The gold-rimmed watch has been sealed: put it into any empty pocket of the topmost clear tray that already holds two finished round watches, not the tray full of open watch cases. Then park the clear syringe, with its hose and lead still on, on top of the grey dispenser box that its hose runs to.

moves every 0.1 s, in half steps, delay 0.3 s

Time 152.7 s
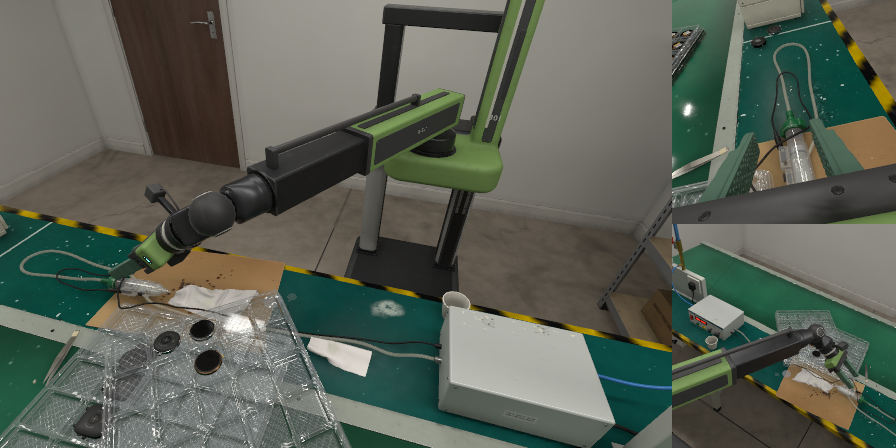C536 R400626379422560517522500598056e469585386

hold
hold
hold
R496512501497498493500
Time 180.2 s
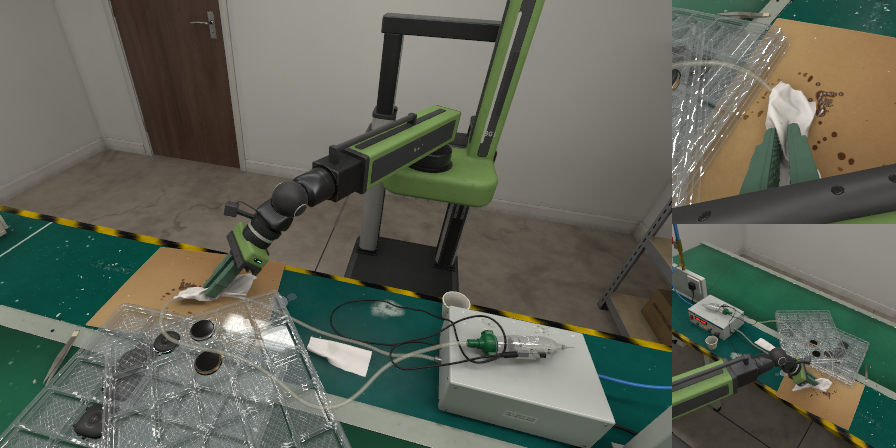C536 R437645380436570469457500590004e497597419

R500492500499504504500
R500486500498510508500
R498482500496516509500
R498480500496522509500
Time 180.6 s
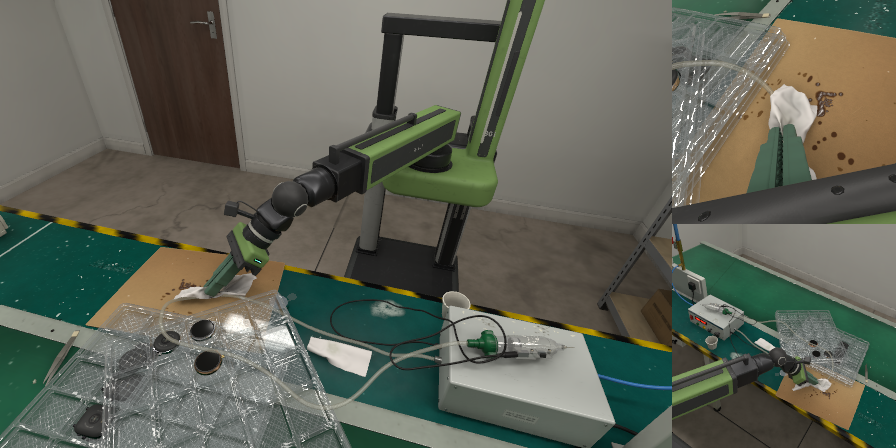C536 R437644380436570469457500590003e497597419

R496484499498526510500
R496490499499530506500
R496496497500532502500
R496504497501530496500
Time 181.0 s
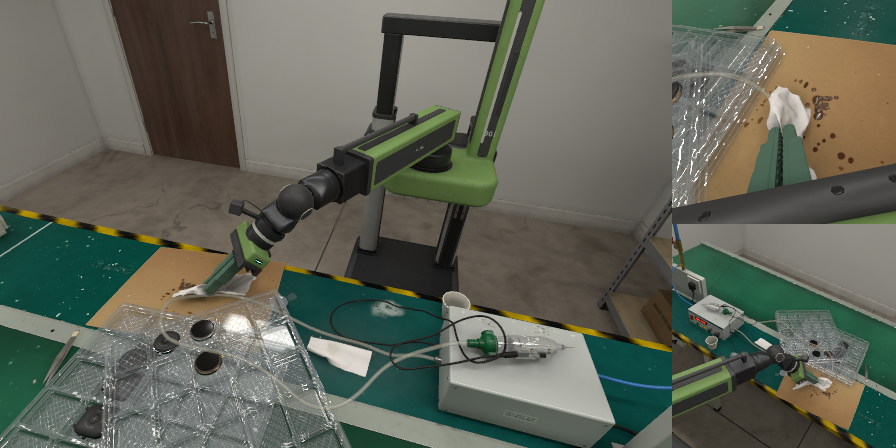C536 R437642380430567473465500594003e500597418

R496514499502526492500
R496518499502518488500
R496520499502512490500
R498514500502506492500
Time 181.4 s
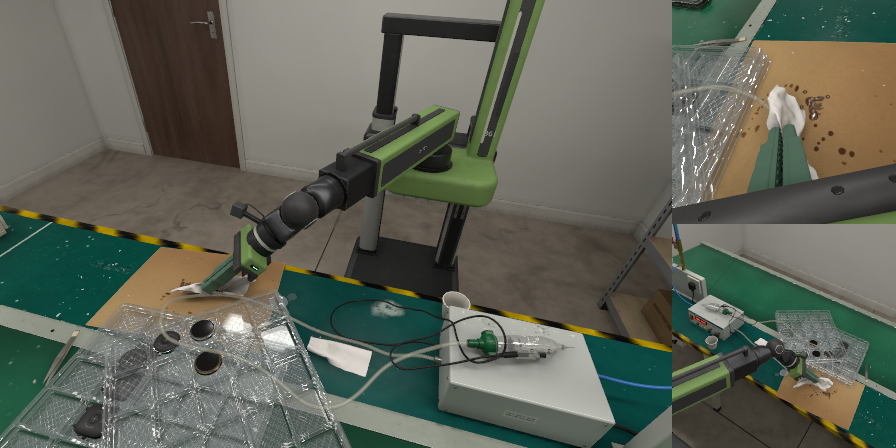C536 R437642380426566485480500598003e501597411

R500510500
R500504500501500496532
R500502500500500498500
hold
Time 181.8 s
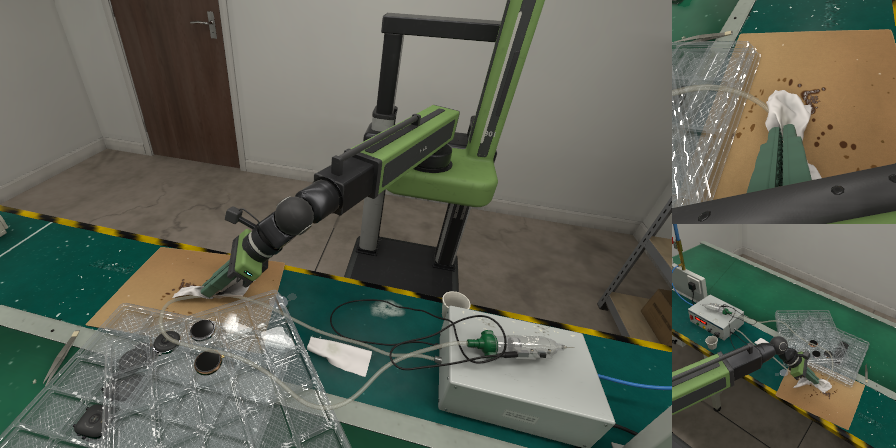C536 R436644380429570490486500599003e499597406

hold
hold
hold
hold
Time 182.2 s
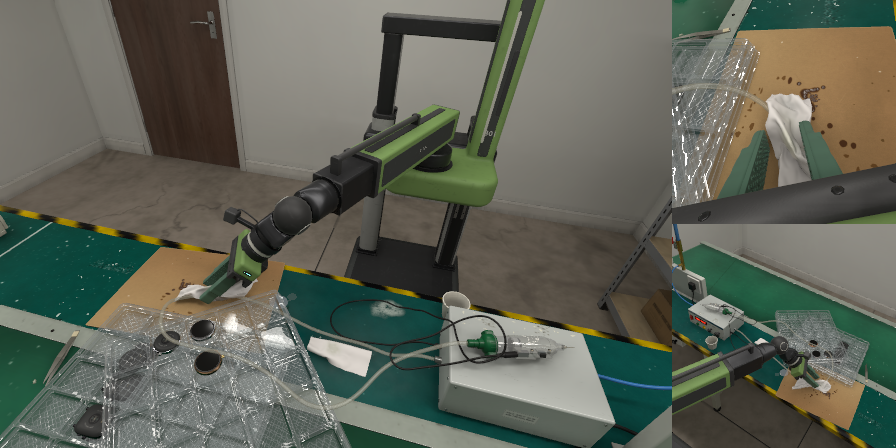C536 R436645380430571491487500599035e498597406

hold
R500496500
R500488500e502488500
R500472500e500472500
R500452500e502456500
R500436500e504444501
R500424500e508438502
R500424500e506438501
